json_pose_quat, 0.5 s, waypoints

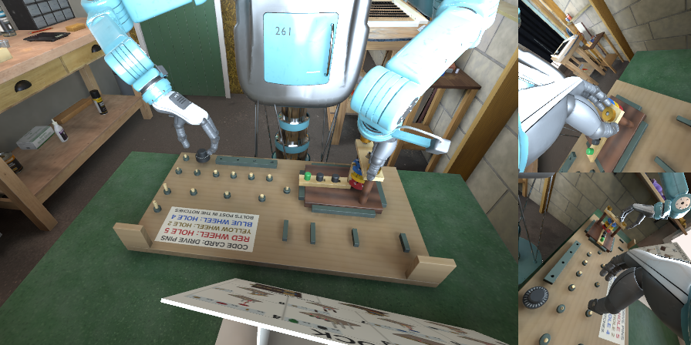R 436 -222 940, 0 0 -100, 18 98 0, 52, tips 15 13 124, 24 80 125, 7 80 125. L 484 177 946, 0 0 -100, 93 -37 0, 36, tips 15 -21 124, 24 -72 125, 6 -72 125. Base. Camera 925 5 1306, -74 -12 -66, -14 99 -3
{"right": {"position": [0.436, -0.222, 0.940], "rotation": [0.001, 0.089, 0.996, 0.002], "gripper": 0.052, "thumb": [0.015, 0.013, 0.124], "index": [0.024, 0.080, 0.125], "middle": [0.007, 0.080, 0.125]}, "left": {"position": [0.484, 0.177, 0.946], "rotation": [0.002, 0.829, 0.559, 0.001], "gripper": 0.036, "thumb": [0.015, -0.021, 0.124], "index": [0.024, -0.072, 0.125], "middle": [0.006, -0.072, 0.125]}, "base": [0.000, 0.000, 0.000]}

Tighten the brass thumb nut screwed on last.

{"right": {"thumb": [0.015, 0.012, 0.124]}, "left": {"position": [0.483, 0.178, 0.946], "rotation": [0.002, 0.546, 0.838, 0.002], "thumb": [0.016, -0.021, 0.124], "index": [0.024, -0.073, 0.126], "middle": [0.007, -0.072, 0.125]}}
